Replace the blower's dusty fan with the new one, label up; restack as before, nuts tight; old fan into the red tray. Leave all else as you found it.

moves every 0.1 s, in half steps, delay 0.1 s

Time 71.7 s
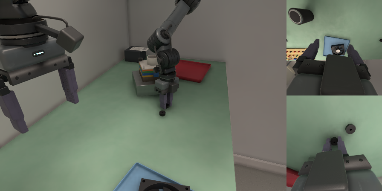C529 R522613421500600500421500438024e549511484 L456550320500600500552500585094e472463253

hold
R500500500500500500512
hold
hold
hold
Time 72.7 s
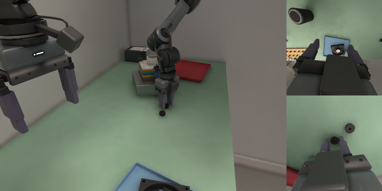C529 R522609421500600500420500440036e549510485 L456550320500600500552500585094e472463253

R500432527500570500500
R500426543500590500500e518464539
R499426556500598500500e502434549
R497426564500600498500e494412553
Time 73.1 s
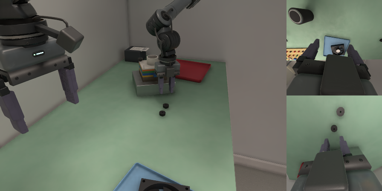C529 R521593430499600500400499498036e552502494 L456550320500600500552500585094e473463253

R499428564500600498500e500406549
R499430564500600498500e511410545
R500432568500600498500e528420541
R499438574500600498500e541428535
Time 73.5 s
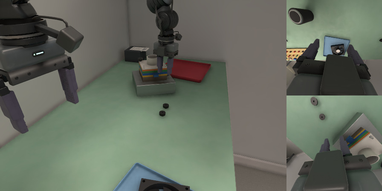C529 R521577445500600500427500569036e555482505 L456550320500600500552500585094e472463253

R498444579500600498500e551434531
R497454583500602500500e561452524
R498464587500600500500e568468519
R499478591500600498500e567480515
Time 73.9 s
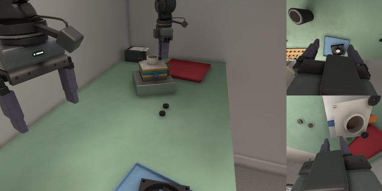C529 R520567463500600500496500600036e569470511 L456550321500600500552500585094e472463253

R496490596500600500500e560488508
R498502593500596500500e553492506
R498510585500588500500e540496503
R499520564502570500500
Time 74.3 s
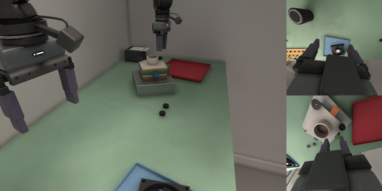C529 R520566483500600499564501577036e580468513 L456550321500600500552500585094e472463253

R499526539502552500500
R498522519500534500500
R500516508500520500500
hold
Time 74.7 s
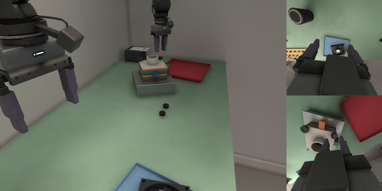C529 R519571489500600500584500554036e581471512 L456550321500600500552500585094e472463253

hold
hold
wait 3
R498514499
R498528499
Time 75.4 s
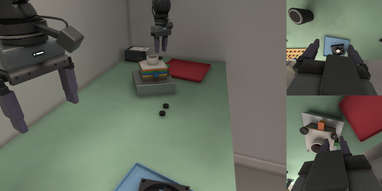C529 R519572489500600500584500554036e581471512 L456550321500600500552500585094e472463253

R500534500
R502532500
R500526500
R500516500
